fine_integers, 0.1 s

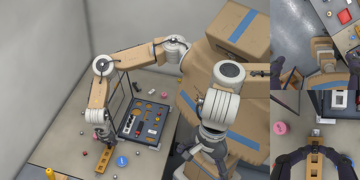R 321 -389 53, -20 -13 -97, -51 86 0, 8, tips 0 -13 145, 0 12 145. L 378 143 581, 2 0 -100, 0 -100 0, 126, tips 0 75 146, 0 -74 147. Base. Camera 766 337 1275, -46 -53 -71, -75 66 -1
32090,-38903,5262,7763,-28061,1000,792,0,-1257,14507,0,1195,14548,37783,14308,58132,31377,-15,281,12610,0,7454,14602,0,-7407,14654,0,0,0

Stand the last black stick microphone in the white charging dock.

31871,-38910,7124,7750,-28044,993,0,0,470,13669,0,-1272,13231,37792,14319,58131,31369,-14,283,12610,0,7454,14603,0,-7407,14654,2,1,-2
